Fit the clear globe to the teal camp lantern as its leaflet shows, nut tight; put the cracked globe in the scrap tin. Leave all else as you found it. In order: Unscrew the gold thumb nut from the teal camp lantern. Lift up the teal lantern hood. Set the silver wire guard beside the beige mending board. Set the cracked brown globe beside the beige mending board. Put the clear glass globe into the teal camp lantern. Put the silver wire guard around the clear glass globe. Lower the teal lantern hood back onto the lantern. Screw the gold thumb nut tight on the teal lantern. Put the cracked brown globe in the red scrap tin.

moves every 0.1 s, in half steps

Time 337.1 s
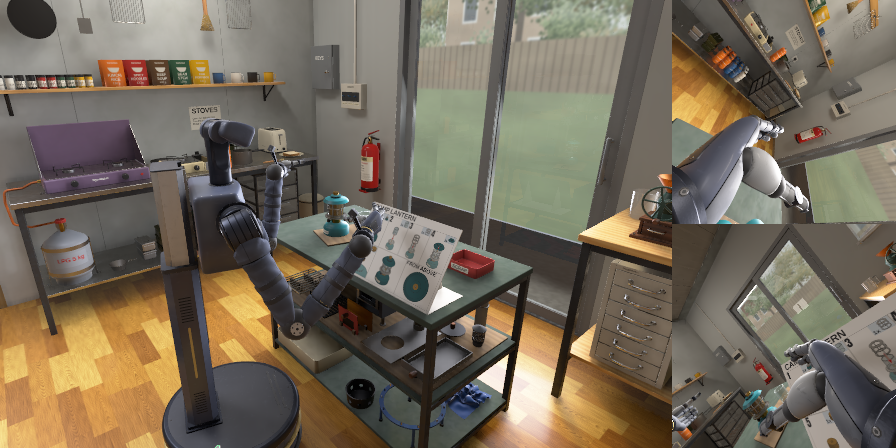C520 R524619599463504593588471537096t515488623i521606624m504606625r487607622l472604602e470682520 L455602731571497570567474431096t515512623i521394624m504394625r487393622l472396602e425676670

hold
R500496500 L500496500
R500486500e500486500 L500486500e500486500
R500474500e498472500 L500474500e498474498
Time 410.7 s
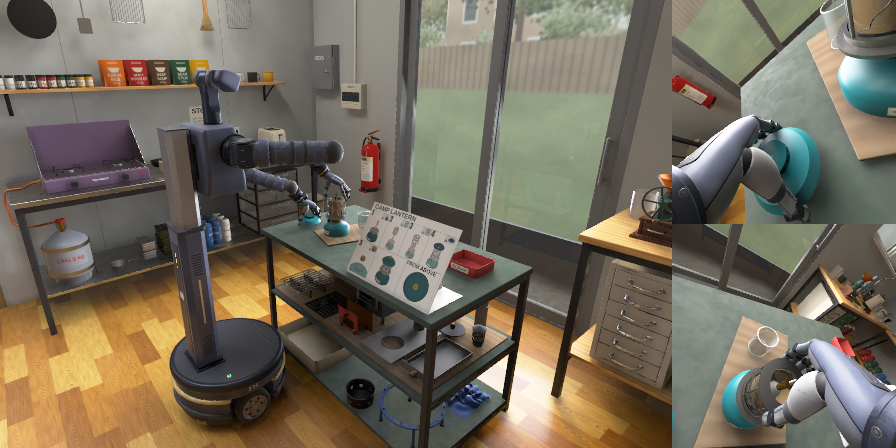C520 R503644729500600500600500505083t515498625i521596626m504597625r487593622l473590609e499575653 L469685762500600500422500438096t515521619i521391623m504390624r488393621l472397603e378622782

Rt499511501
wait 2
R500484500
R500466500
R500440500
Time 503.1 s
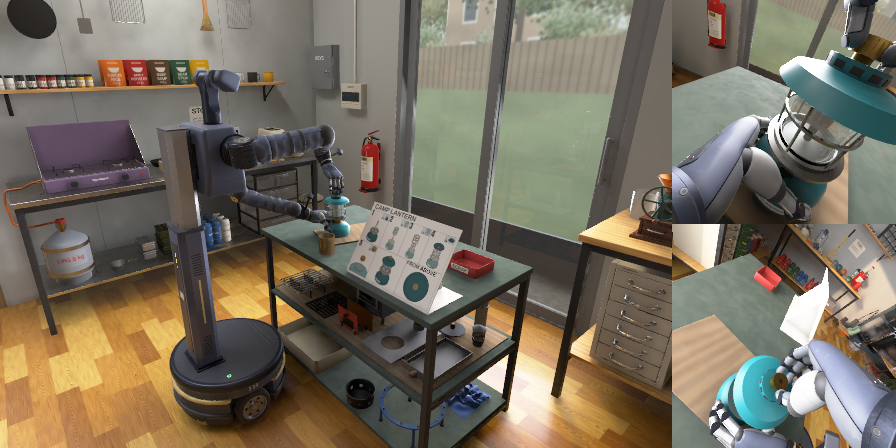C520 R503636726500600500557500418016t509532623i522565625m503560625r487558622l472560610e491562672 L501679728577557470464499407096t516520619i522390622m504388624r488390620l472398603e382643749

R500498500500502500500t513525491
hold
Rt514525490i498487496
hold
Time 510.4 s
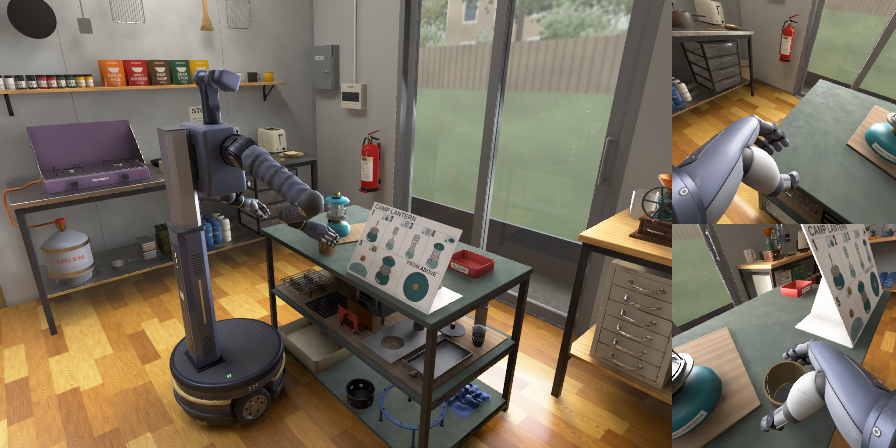C520 R492673676533572561588500452092t515493624i521600625m504600625r488601621l472601604e480608592 L416666731569572494492500400040t515481624i521426625m504425625r487425621l473423609e320639760

R500500500
Rt500505500i500496500m500496500r500495500l500499501
Rt500506500i500495500m500495500r500494500l500498501
Rt500506500m500495500r500494500l500497502
Rt500505500i500496500m500495500r500494500l500495502
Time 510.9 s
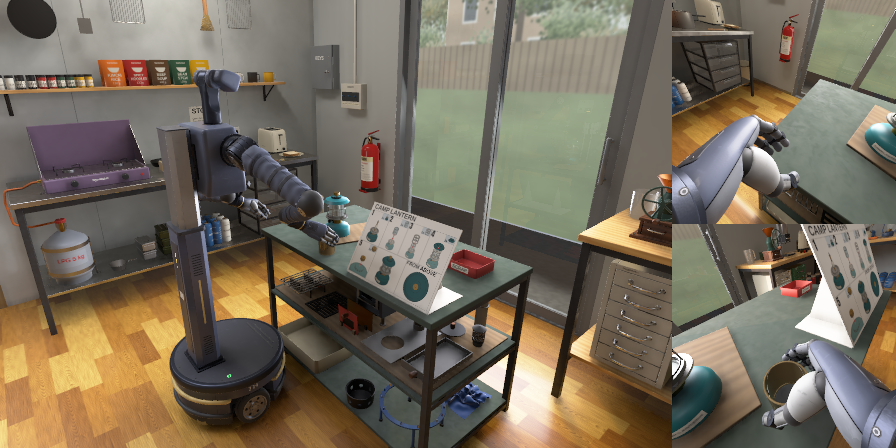C520 R492673676533572561588500452082t515498624i521595626m504596625r488596621l472598606e480608592 L416666731569572494492500400040t515481624i521426625m504425625r487425621l473423609e320639760

Rt500506500i500496500m500495500r500494500l500496502
Rt500506500i500496500m500495500r500494500l500498501
Rt500505500i500496500m500495500r500494500l500494502
Rt500505500i500496500m500495500r500494500l500496501
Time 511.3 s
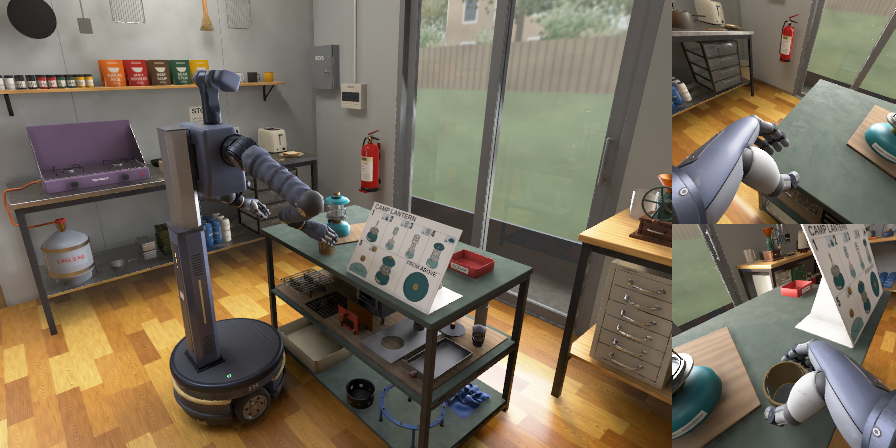C520 R492673676533572561588500452070t515505624i521591626m504590625r488588621l472593608e480608592 L416666731569572494492500400040t515481624i521426625m504425625r487425621l473423609e320639760

Rt500505500i500496500m500495500r500495500l500497501
Rt501500500i500496500m499500500r500500501l500493501
Ri500496500m500501500
Ri500495500
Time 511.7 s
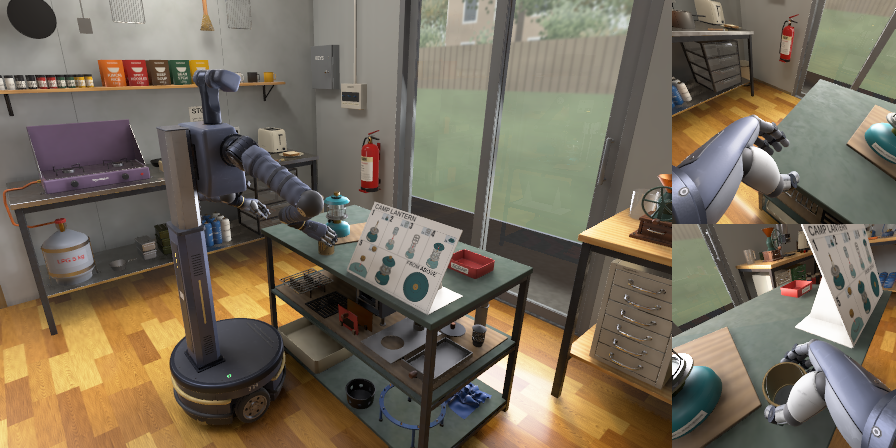C520 R492673676533572561588500452067t515505624i521586626m504589625r488587622l473585610e480608592 L416666731569572494492500400040t515481624i521426625m504425625r487425621l473423609e320639760

Rl500496500
Rt500505500i500499500m500499500l500501500
Rt500511500i500498500m500497500r500500499
Rt500515500i500496500r500499499
Rt500512500i500494500m500497500
Rt500512500i500492500m500495500r500498500l500499500
hold
hold
Rr500498500
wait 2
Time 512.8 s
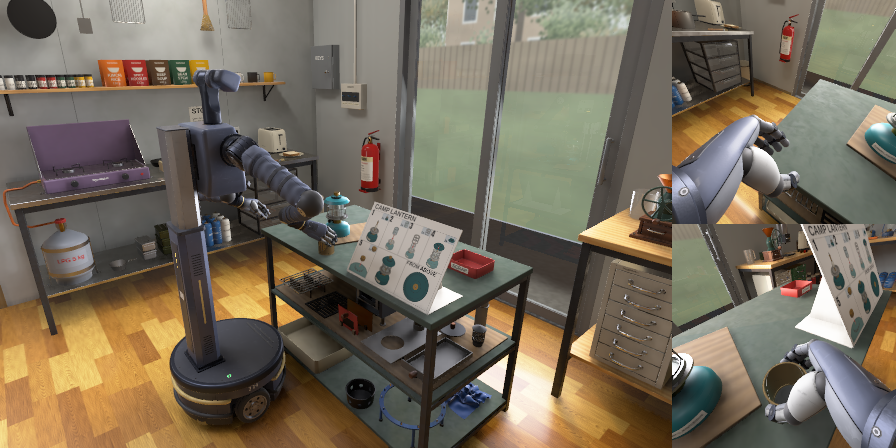C520 R492673676533572561588500452064t515507625i521585626m504588626r488587621l472583610e480608592 L416666731569572494492500400040t515481624i521426625m504425625r487425621l473423609e320639760

R500488500
R500474500e496494490
R500452498e494486480
R496438492500502500500
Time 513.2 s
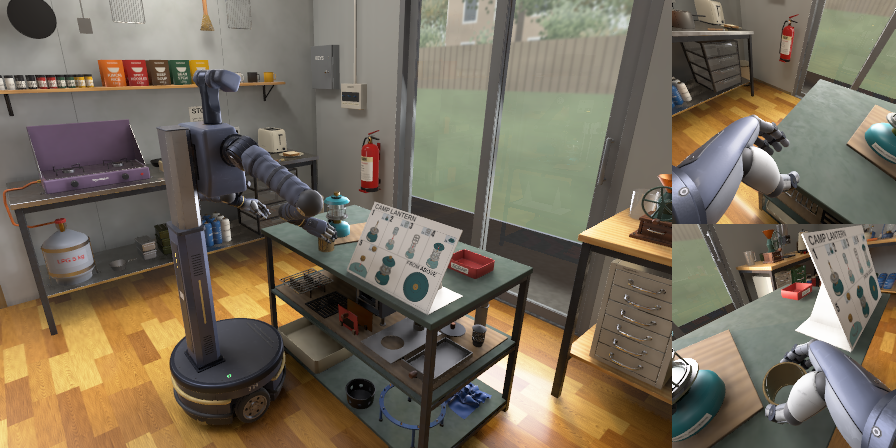C520 R492667676533572561588500452064t515507625i521585626m504588626r488587621l472583610e479606590 L416666731569572494492500400040t515481624i521426625m504425625r487425621l473423609e320639760

R496444492500514500500
R494460494500526500500e494528512
R492470494500530500500e486546518
R492472488500532500500e482548520
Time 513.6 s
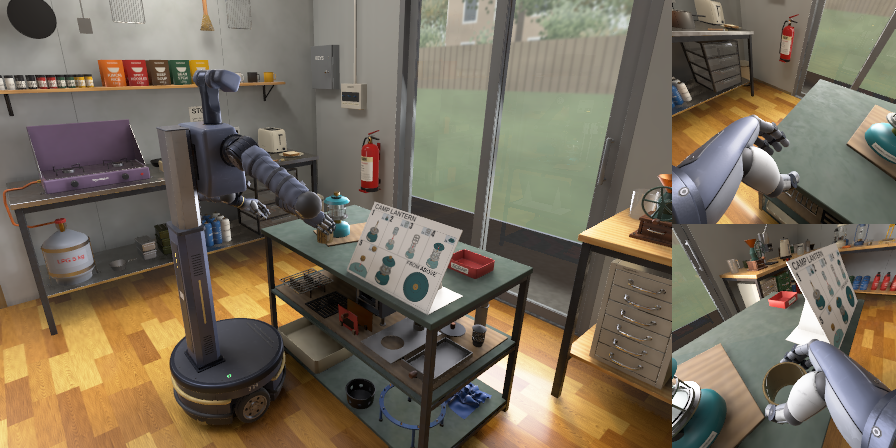C520 R491657674542572555579500439064t515507625i521585626m504588626r488587621l472583610e478610591 L416666731569572494492500400040t515481624i521426625m504425625r487425621l473423609e320639760

R492474488500530498500e482546522
R492478492500526498500e476548520
R492482500502518500500e450562507
R496490496500512500500e426570493
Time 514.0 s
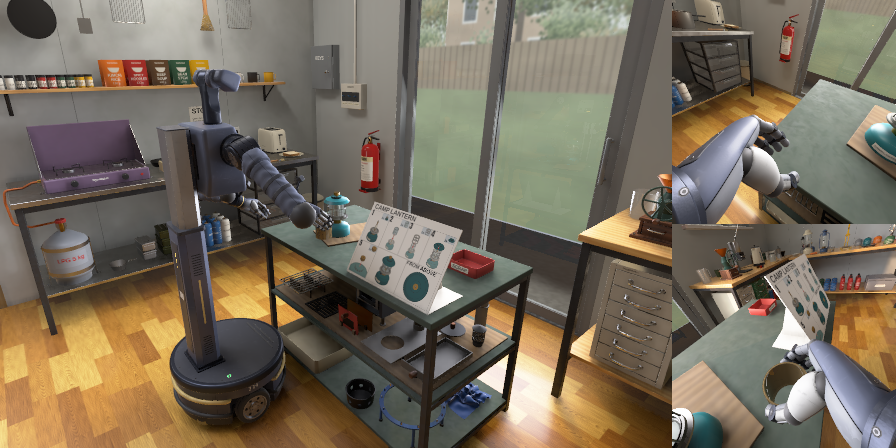C520 R490652672552572546566501425064t515507625i521585626m504588626r488587621l472583610e471621594 L416666731569572494492500400040t515481624i521426625m504425625r487425621l473423609e320639760

R500496490e444544491
hold
hold
hold
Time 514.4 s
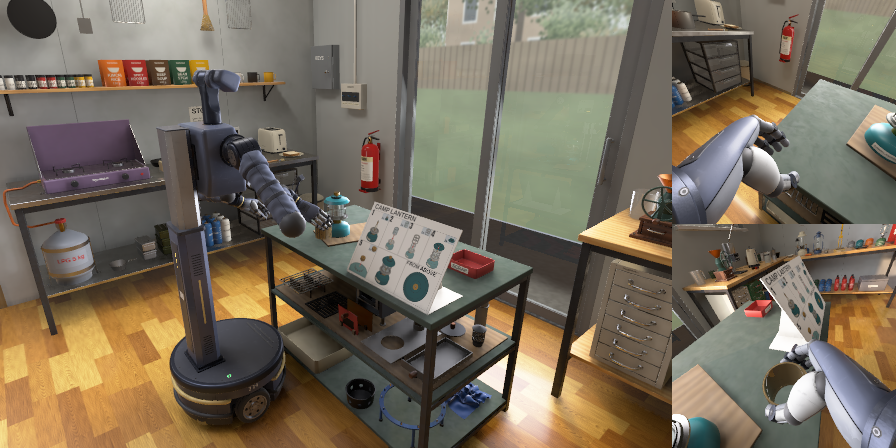C520 R490652671553572544564500423064t515507625i521585626m504588626r488587621l472583610e464627592 L416666731569572494492500400040t515481624i521426625m504425625r487425621l473423609e320639760

R500500500500502500500
Rt501513499i499494499
R500498500 B500500497
B500500492
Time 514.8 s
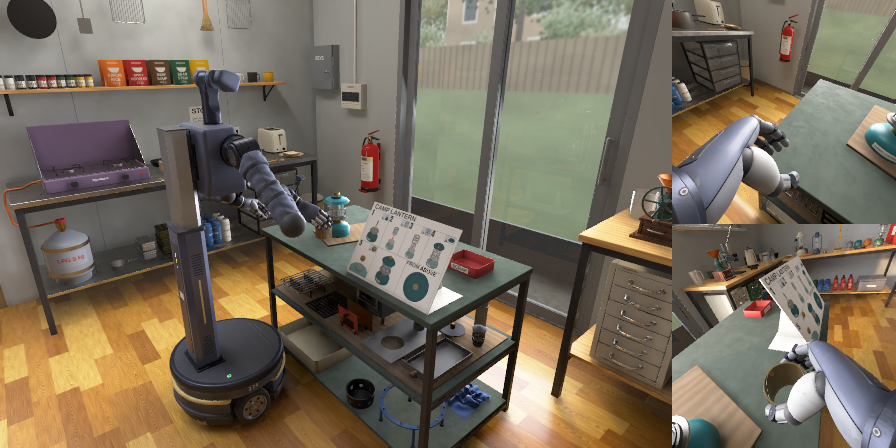C520 R490652670554572544563500422063t515507624i521585625m504588626r488587621l472583610e464627593 L416666731569572494492500400040t515481624i521426625m504425625r487425621l473423609e320639760

B500500486
R500500500 B500500481
B500500476
B500500470
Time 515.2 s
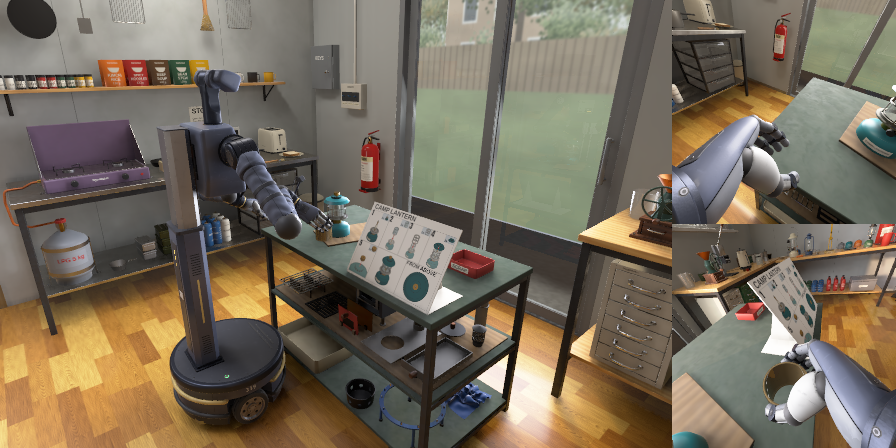C520 R490652664556572541559500419063t516508624i521585625m504588626r487587621l472583610e459627588 L420666729569572490487500401040t515481624i521426625m504425625r487425621l473423609e325639762

R500500498 B500500465
B500500460
L500500498 B500500456
B500500451
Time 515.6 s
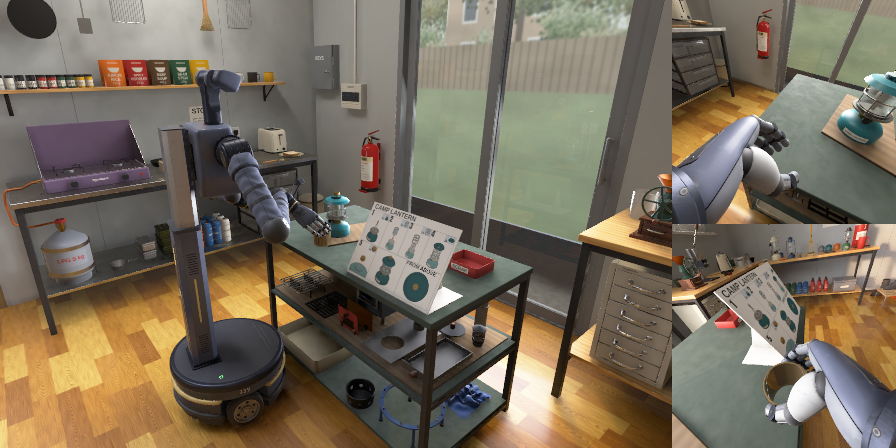C520 R489652649561572534549500413063t516508624i521585625m504588626r487587621l472583610e449627577 L427666722567572482475500403040t515481624i521426625m504425625r487425621l473423609e337639767

B500500446
B500500442
B500500438
B500500435
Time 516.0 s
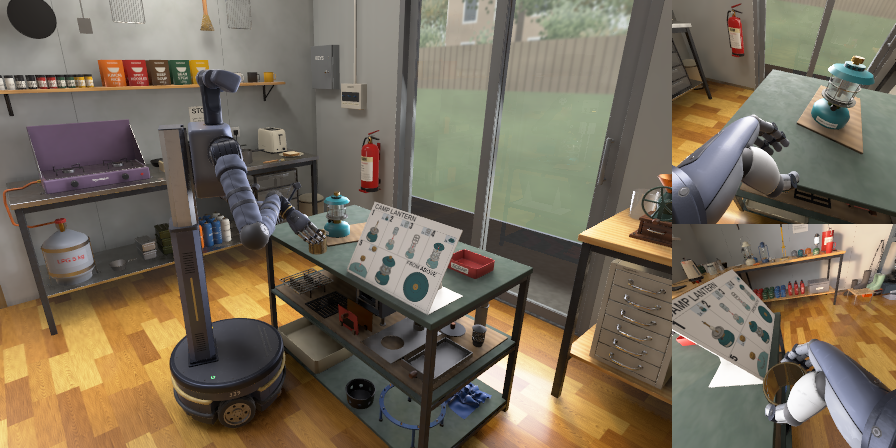C520 R484652629566572523533500405063t516508624i521585625m504588626r487587621l472583610e432627565 L436666711563572471458500409040t515481624i521426625m504425625r487425621l473423609e355639771

R498500498 B500500431
B500500428
B500500425
R500498500 B500500423
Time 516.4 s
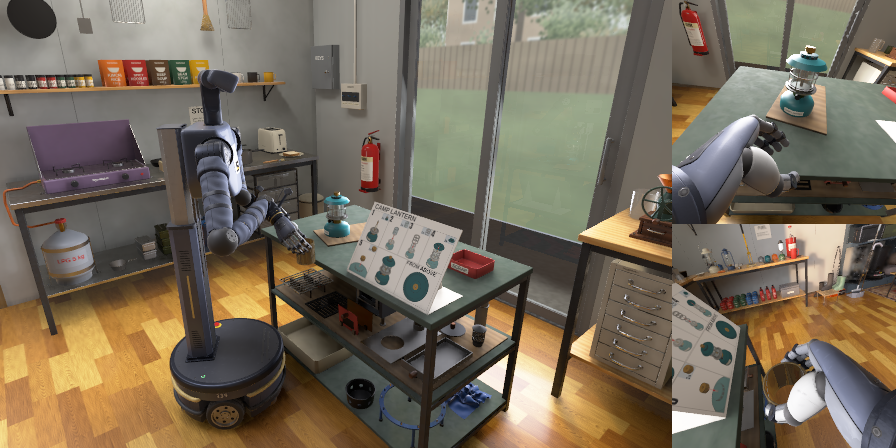C520 R472652605569572508511500401063t516508624i521585625m504588626r487587621l472583610e408627554 L444666696555572458439500420040t515481624i521426625m504425625r487425621l473423609e378639772

Rt499512499i500493500m500496499 B500500421
B500500419
L500500498 B500500417
B500500416
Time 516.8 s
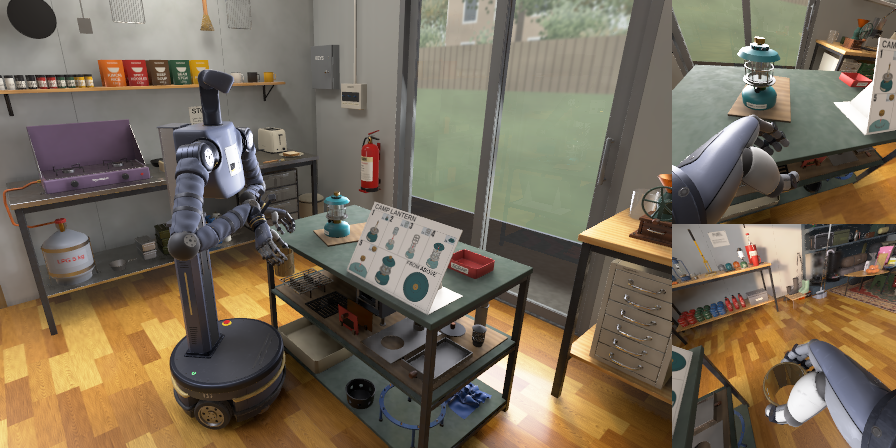C520 R454652582569572491486500401064t515507624i521585625m504588625r487587621l472583610e379627548 L448666677543572446422500438040t515481624i521426625m504425625r487425621l473423609e404639766

B500500416
B500500415
B500500414
B500500415
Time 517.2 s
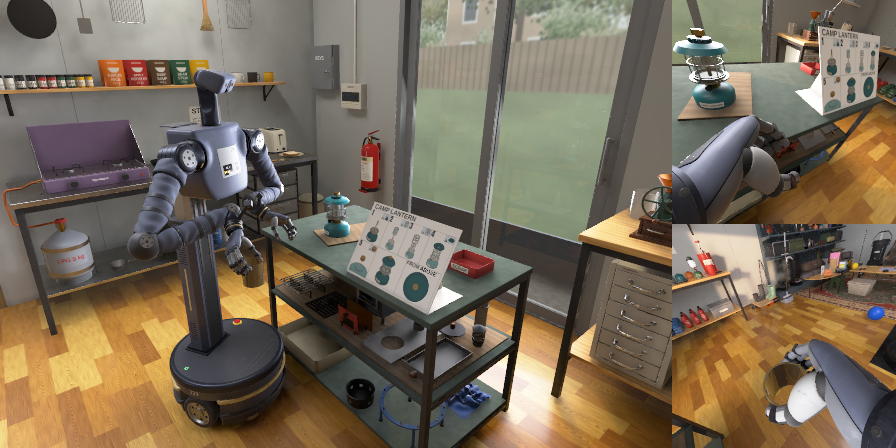C520 R429652563564572473461500408064t515507624i521585625m504588625r487587621l472583610e348627549 L448666656527572436408500460040t515481624i521426625m504425625r487425621l473423609e428639754

B500500416
B500500417
B500500418
B500500420
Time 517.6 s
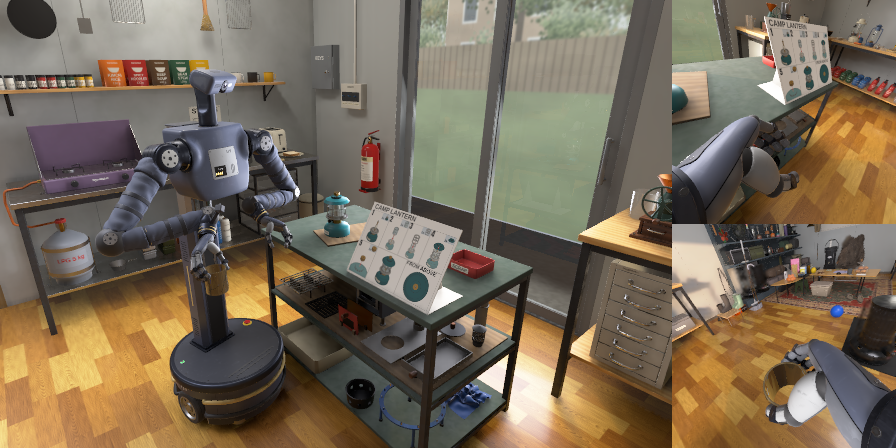C520 R400652551555572458439500421064t515507624i521585625m504588625r487587621l472583610e319627559 L443666637510572432401500485040t515481624i521426625m504425625r487425621l473423609e448639737

B500500422
B500500425
B500500428
Rt501512500 B500500431
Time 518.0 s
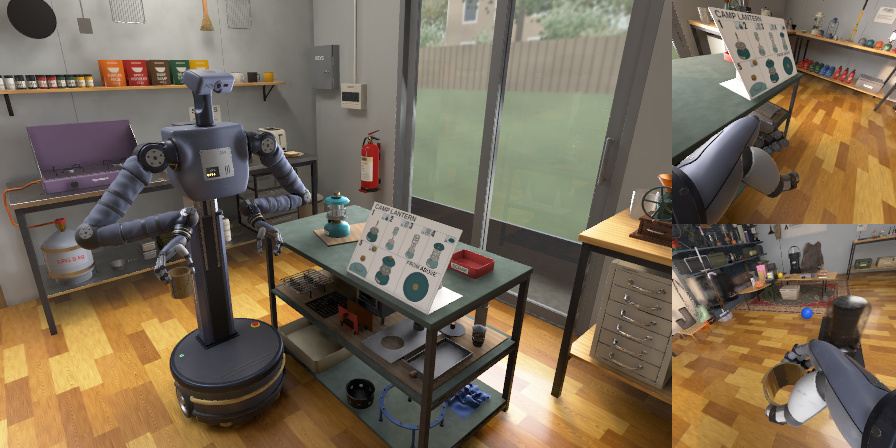C520 R373652547544572446423500437064t515507624i521585625m504588625r487587621l472583610e295627574 L434666621494572431400500508040t515481624i521426625m504425625r487425621l473423609e462639717

B500500434
B500500437
B500500441
L502500500 B500500446
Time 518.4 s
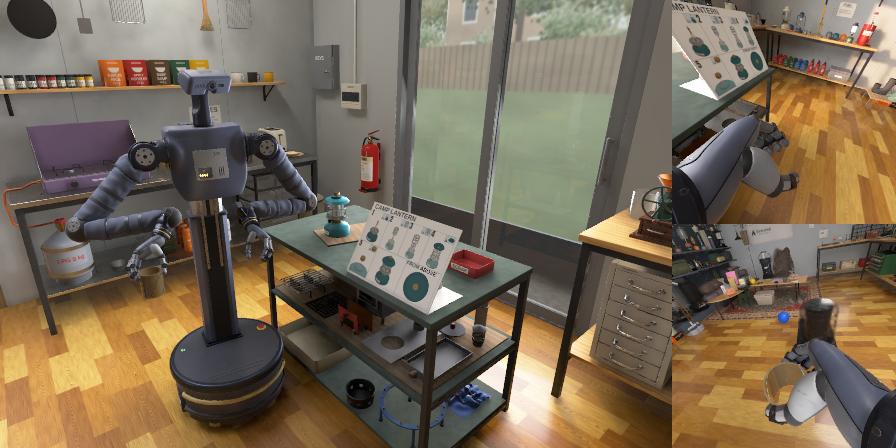C520 R350652549533572439412500453064t515507624i521585625m504588625r487586621l472583610e278627590 L423666609481572433404500527040t515481624i521426625m504425625r487425621l473423609e470639698

B500500451
R502500500 B500500455
B500500459
B500500464
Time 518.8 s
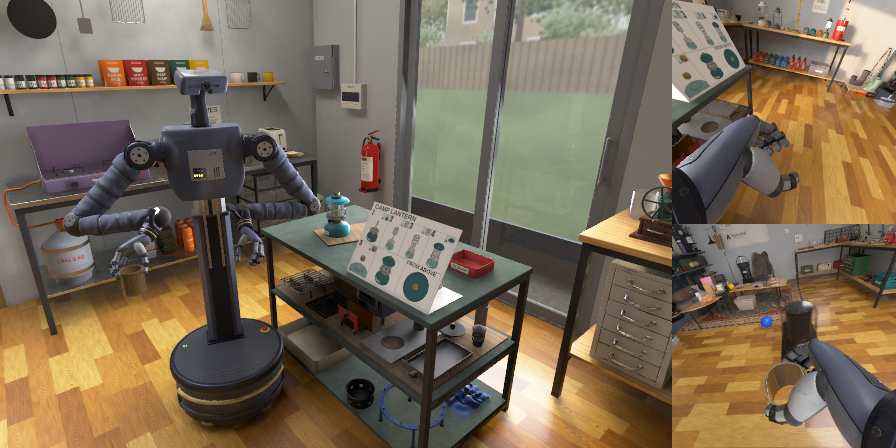C520 R333652553524572435406500466064t515507624i521585625m504588625r487586621l472583610e269627604 L415666602472572437409500540040t515481624i521426625m504425625r487425621l473423609e474639684

L500500502 B500500470
B500500475
B500500480
R502498500 L502498500 B500500486
